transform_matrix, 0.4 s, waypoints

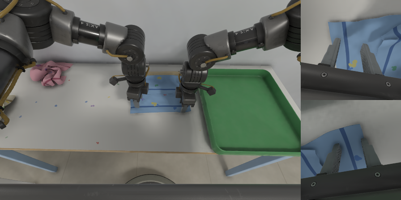R 480 -146 14, 0 0 -100, -100 2 0, 40. L 490 53 38, 0 0 -100, 98 -21 0, 41. Base. Head 0 55. Camera 122 0 568, 57 0 -82, 0 -100 0
right matrix: -0.022 -1.000 -0.003 0.480 -1.000 0.022 0.001 -0.146 -0.001 0.003 -1.000 0.014; gripper: 0.040
left matrix: 0.213 0.977 0.004 0.490 0.977 -0.213 0.001 0.053 0.001 0.004 -1.000 0.038; gripper: 0.041
base: 0.000 0.000 0.000
head: 0.001 0.959

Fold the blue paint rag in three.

right matrix: -0.022 -1.000 -0.002 0.480 -1.000 0.022 0.002 -0.146 -0.001 0.002 -1.000 0.011
left matrix: 0.496 0.868 0.003 0.509 0.868 -0.496 0.000 0.053 0.001 0.003 -1.000 0.040; gripper: 0.038
